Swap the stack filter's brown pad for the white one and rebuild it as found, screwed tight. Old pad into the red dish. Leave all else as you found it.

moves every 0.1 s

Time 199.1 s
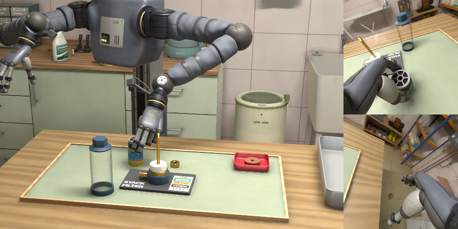C520 R373620645500600500442500419096t515488623i521606624m504606625r487607622l472604602e342592729 L472662616464593500499500600051t515487625i523421625m506420625r490460566l479461560e557583668

L500499500500499499500t500496500i500505500m500505500
Lt500496500i500505500m500505500
Lt500496500i500505500m500505500
Lt500501500i501500500m500505500
L500500500500501500500t500497499i500502499m500501499
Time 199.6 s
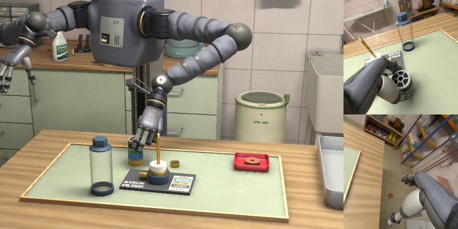C520 R373620645500600500442500419096t515488623i521606624m504606625r487607622l472604602e342592729 L472662616465594500499500600045t515485625i524425626m506427626r490460566l479461560e557583668

Lt501490499i499504499m500503499r500500498l500500498
Lt501483497i499507499m500505498r500500497l501500497
Lt501483497i499508499m500507498r500500497
Lt501483497i499509499m500508498r500500497l501499497
L500499501r500500497
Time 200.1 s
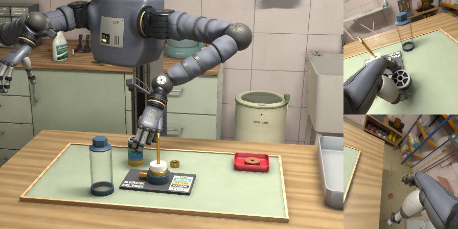C520 R373620645500600500442500419096t515488623i521606624m504606625r487607622l472604602e342592729 L472662616465594500499500600042t515482624i524425625m506426625r490460562l479460556e557583668

L500495501i499510498l500500498
L500489500r500500497l500500498
L501482499
L502475497500499500500r500499497l500499498
L504466492500498500500
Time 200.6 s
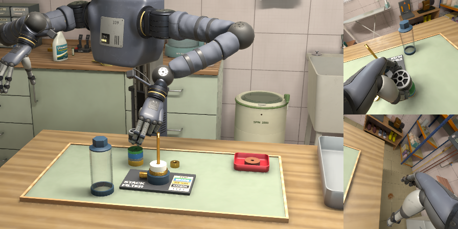C520 R373620645500600500442500419096t515488623i521606624m504606625r487607622l472604602e342592729 L473653615465594500498500600042t515483624i524426625m506427625r490460558l478460553e560582671

L506458488500497500500
L507454486500496500500i499509499r500499499l500499499
L508452485500496500500
L510454481500496499500
L512458476500495499500r499499499l500500499
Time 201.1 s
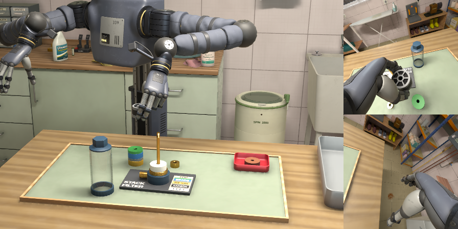C520 R373620645500600500442500419096t515488623i521606624m504606625r487607622l472604602e342592729 L478629606465594497491500600042t515482624i524426626m506427625r490458557l478458552e562581675

L516472468500495499500
L520488460500496499500
L522502458500496500500
L520510462500496500500
L517514470499496500500
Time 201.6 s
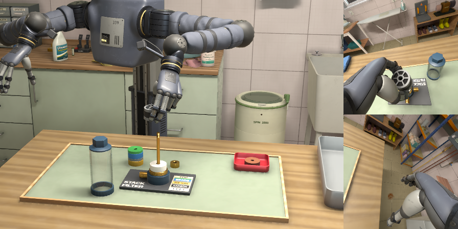C520 R373620645500600500442500419096t515488623i521606624m504606625r487607622l472604602e342592729 L488626586466594495483499599042t515482624i524426626m506427625r490458556l478459551e559580670

L512515477
L507514487
L503512495500499499500
L501507499
hold
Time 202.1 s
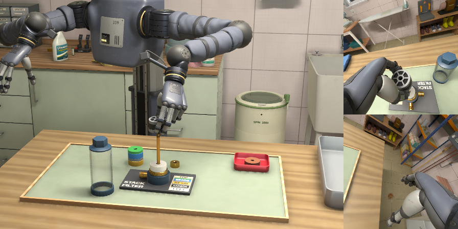C520 R373620645500600500442500419096t515488623i521606624m504606625r487607622l472604602e342592729 L491632581467594494481500598042t515482624i524426626m506427625r490458556l478459551e557580668

hold
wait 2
L501501501
L502504501499500501500
L502506501
L501506501
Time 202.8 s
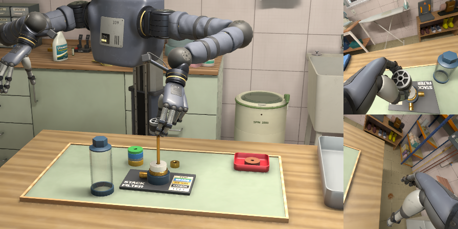C520 R373620645500600500442500419096t515488623i521606624m504606625r487607622l472604602e342592729 L491634581466594493481501598042t515482624i524426626m506427625r490458556l478459551e558581669

L500505501
L500504500
L499503500
hold
hold
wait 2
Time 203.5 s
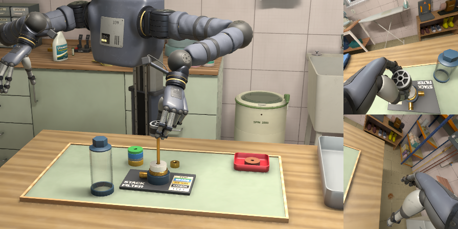C520 R373620645500600500442500418096t515488623i521606624m504606625r487607622l472604602e342592729 L491636581466594493481500598042t515482624i524425626m506426625r490458556l478459551e558581668

hold
L499499501
hold
hold
L499503501
L499507501
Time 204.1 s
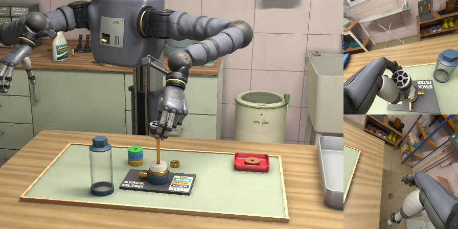C520 R373620645500600500442500418096t515488623i521606624m504606625r487607622l472604602e342592729 L491636581466594493481500598042t514482624i524425626m506426625r490458556l478459551e558581668

L499512501
L499514501
L499517501
L499519501
L499525501
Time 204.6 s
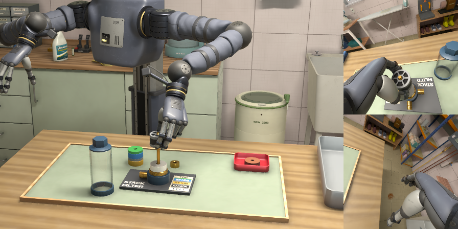C520 R373620645500600500442500418096t515488623i521606624m504606625r487607622l472604602e342592729 L491645581466594493481500598042t514482624i524425626m506426625r490458556l478459551e557581667

L499529501
L499529501
L499525501
L499518501
L499511501
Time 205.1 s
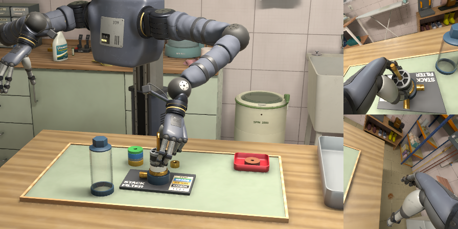C520 R373620645500600500442500419096t515488623i521606624m504606625r487607622l472604602e342592729 L491658581466594493481500598042t514482624i524425626m506426625r490458556l478459551e554583664

L499505501
hold
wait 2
Lt501492499i500505499m500504499
L500500501500499500500t501500500i500501500m500501500
Lt500502500i500498500m500499500
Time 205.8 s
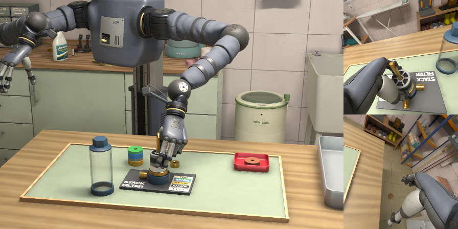C520 R373620645500600500442500419096t515488623i521606624m504606625r487607622l472604602e342592729 L491658581466594493481500598044t514484624i524425626m506425626r490458556l478459551e554583664

L499499501500501500500t500503500i500497500m500497500
L499494501t500503500i500496500m500496500
L500486500t500507500i500492500m500492500r500501502l500501501
L500474500t501507500i500492500m500491500r501503503l501503503
L500463500t501505500m500494500r500501506l501502505
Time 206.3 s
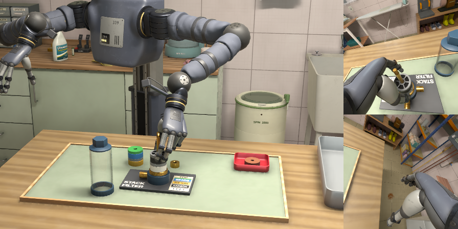C520 R373620645500600500442500419096t515488623i521606624m504606625r487607622l472604602e342592729 L491650581466594493482501598061t515491624i524415626m506415626r490460558l478461553e555582665

L499457500r500501504
L497455500r500500503
L489458500r500500502l501500502
L479463501500502500500r500500502
L464472502499504500500r500500502l500500502
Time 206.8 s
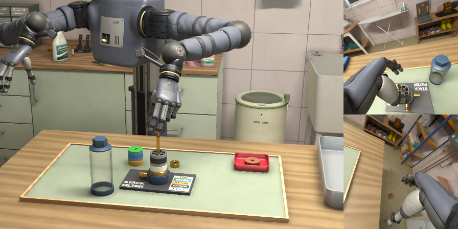C520 R373620645500600500442500419096t515488623i521606624m504606625r487607622l472604602e342592729 L485629582466594493483501599063t515492624i524414626m506415626r490460563l479461557e556581666

L455484507498505499500r500500502l500500502
L461504519498505499500r500500502
L476522531498505500500r500500502l500500502
L491533538498505501500
L499537540498505501500
